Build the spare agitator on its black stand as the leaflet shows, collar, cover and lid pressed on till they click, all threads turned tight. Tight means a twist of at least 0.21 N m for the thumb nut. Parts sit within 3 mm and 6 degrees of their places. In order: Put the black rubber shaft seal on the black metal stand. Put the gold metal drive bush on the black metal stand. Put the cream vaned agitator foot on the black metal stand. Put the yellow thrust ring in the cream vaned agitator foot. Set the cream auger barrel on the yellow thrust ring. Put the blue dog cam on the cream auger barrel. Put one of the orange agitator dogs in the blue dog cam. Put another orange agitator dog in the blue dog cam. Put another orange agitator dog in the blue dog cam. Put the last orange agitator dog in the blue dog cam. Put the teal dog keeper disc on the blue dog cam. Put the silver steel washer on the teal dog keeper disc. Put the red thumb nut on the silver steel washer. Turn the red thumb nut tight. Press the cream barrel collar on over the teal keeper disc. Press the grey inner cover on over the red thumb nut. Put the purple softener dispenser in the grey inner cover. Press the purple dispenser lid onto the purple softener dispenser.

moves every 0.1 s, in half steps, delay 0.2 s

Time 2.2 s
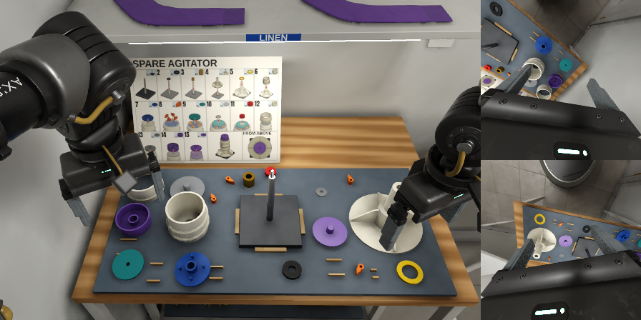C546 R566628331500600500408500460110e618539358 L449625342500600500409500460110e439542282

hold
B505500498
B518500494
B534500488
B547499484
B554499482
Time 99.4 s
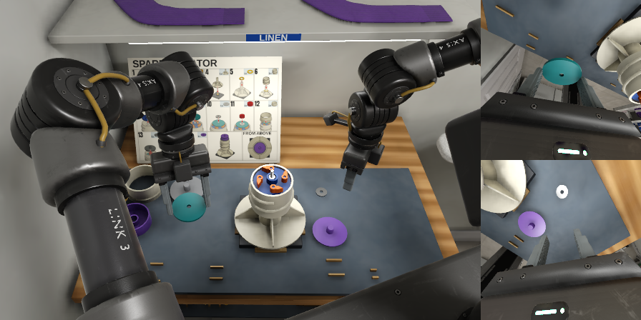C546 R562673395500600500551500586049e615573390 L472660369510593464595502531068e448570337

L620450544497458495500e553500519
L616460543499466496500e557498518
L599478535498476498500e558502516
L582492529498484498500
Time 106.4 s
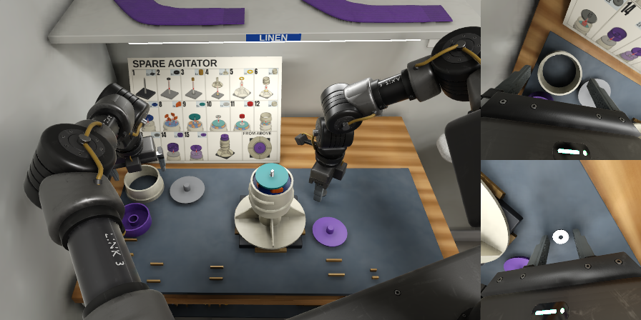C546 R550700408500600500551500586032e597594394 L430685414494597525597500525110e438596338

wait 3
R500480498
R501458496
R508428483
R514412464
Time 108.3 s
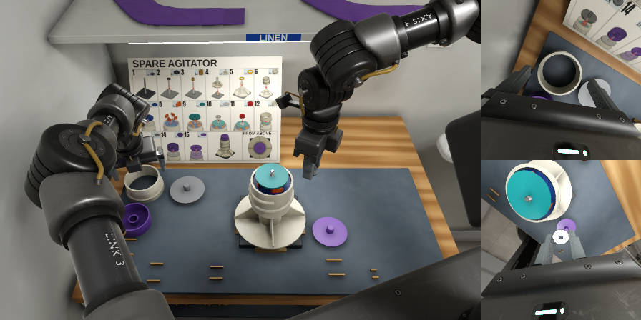C546 R529648383500600500551500586029e585558380 L430685414494597525597500525110e438596338

R447514507
R474522505
R491518502
hold
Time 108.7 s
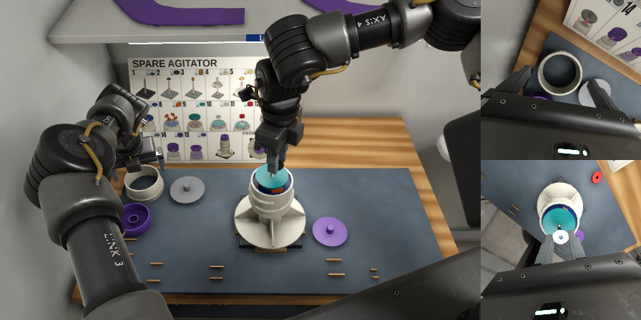C546 R515647384501600500551500586029e574559377 L429685414494597525597500525110e438596338

R500500500
hold
hold
hold
hold
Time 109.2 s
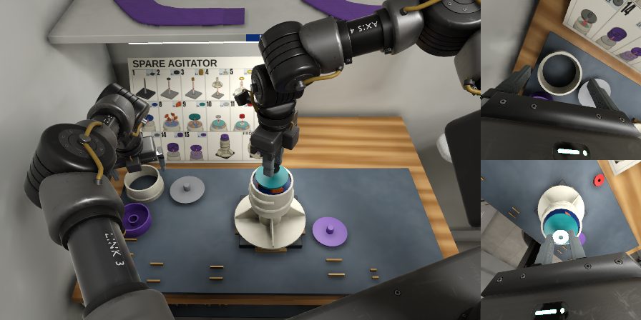C546 R514649384500600500551500586029e573561378 L430685414494597525597500525110e438596338

R502504500
R500508502
R500510502
R500510500
R500510498
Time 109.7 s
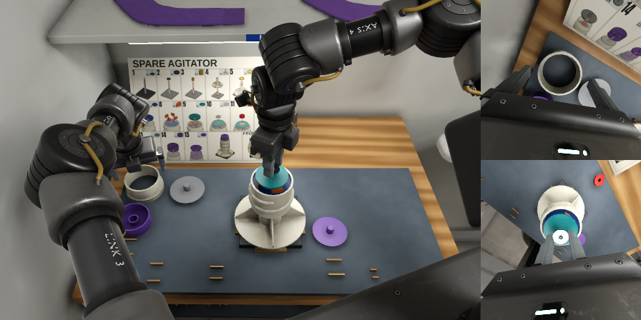C546 R514651385500600500551500586029e573562378 L430685414494597525597500525110e438596338

R500512500
R500516500
R500520500
R500514500
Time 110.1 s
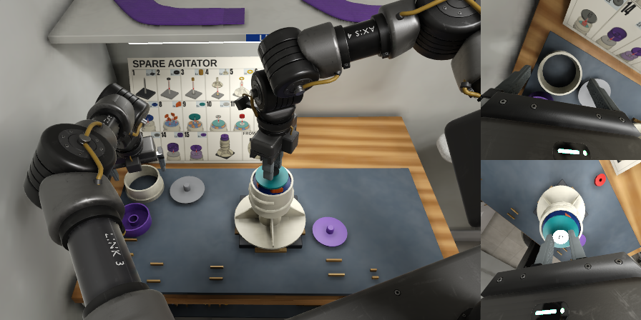C546 R514653385500600500551500586028e572564379 L430685414494597525597500525110e438596338

hold
hold
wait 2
R502500500500500500511
hold
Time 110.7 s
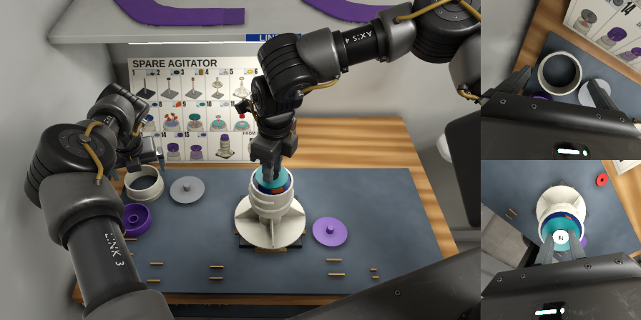C546 R514655385500600500551500586029e572565379 L430685414494597525597500525110e438596338

hold
hold
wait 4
R500482500
R501460496502500502500
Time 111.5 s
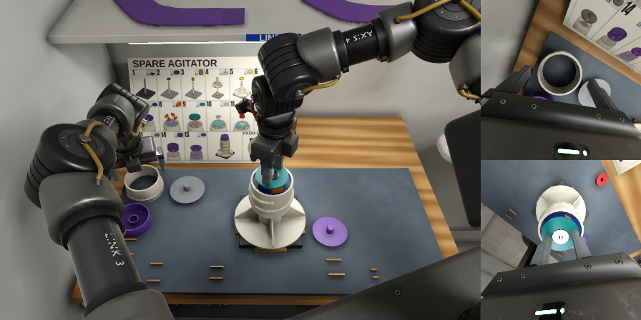C546 R514655385500600500551500586040e572565379 L430685414494597525597500525110e438596338

R503438476506500509500
R500430461510500519500
R474446480514500521500
R442476514514500519503
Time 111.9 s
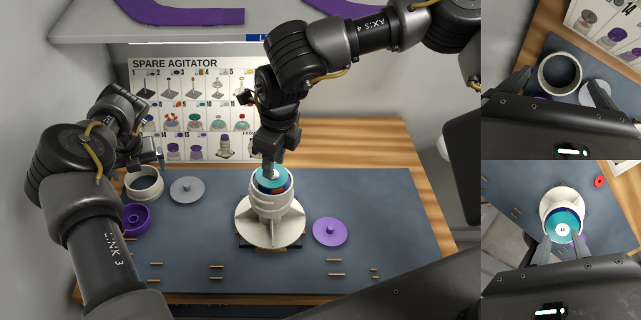C546 R514647382496600503551500586040e575560378 L429685414494597525597500525110e438596338

R425516548510502510500
R428546569505502503504
R442564580502502498500
R458572581501502496500
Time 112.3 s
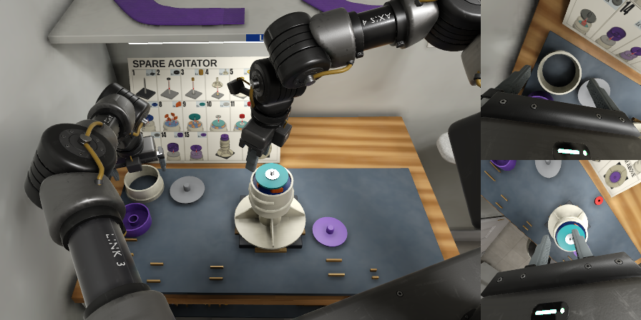C546 R501645388486598511552498586044e571561377 L429685414494597525597500525110e438596338

R473578582499502494500
R481582580498502491503
R492586578498502491500
R504590577498502491500
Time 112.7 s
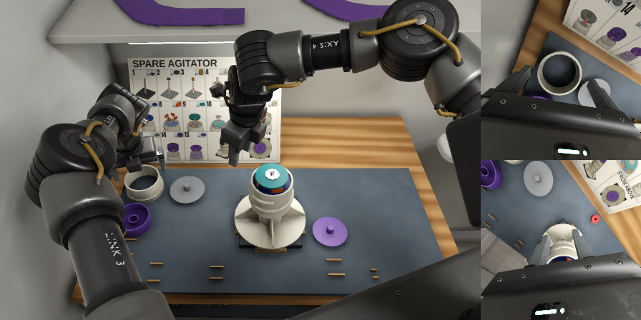C546 R495658402489599510552497585047e561571376 L430685414493597525597500525110e438596338

R522590572496500491500
R537588565496500491500
R554582554495500493500
R566578545493502494500
